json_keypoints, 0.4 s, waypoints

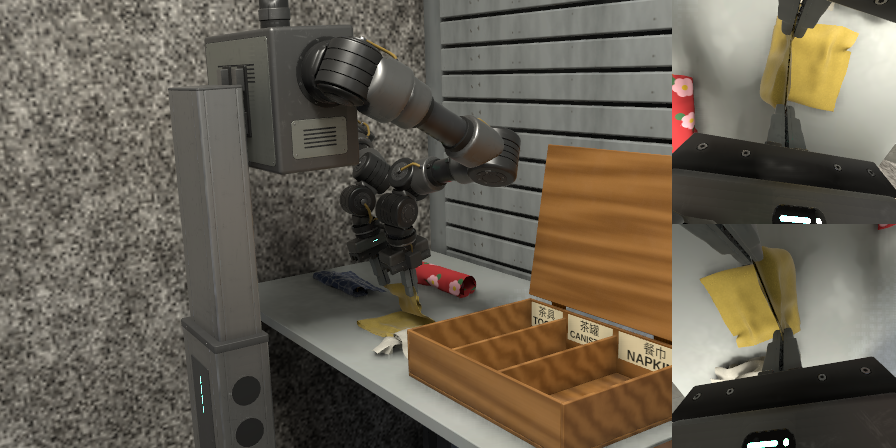R 346 -17 97, 23 12 -97, 97 1 23, 2. L 332 83 102, 23 -12 -97, -97 -1 -23, 2. Base. Camera -636 -1492 639, 46 86 -21, 87 -48 -6
{"right": {"points": [317.9, -31.1, 213.2, 334.8, -16.9, 94.7, 356.4, -16.8, 99.9]}, "left": {"points": [304.3, 97.4, 217.9, 321.6, 83.0, 99.6, 342.7, 83.2, 104.6]}, "base": [0.0, 0.0, 0.000]}

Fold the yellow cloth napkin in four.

{"right": {"points": [274.2, -33.5, 183.4, 300.8, -19.4, 66.9, 319.8, -19.2, 72.9]}, "left": {"points": [256.2, 95.2, 183.5, 283.3, 81.3, 67.1, 302.4, 81.4, 73.2]}}
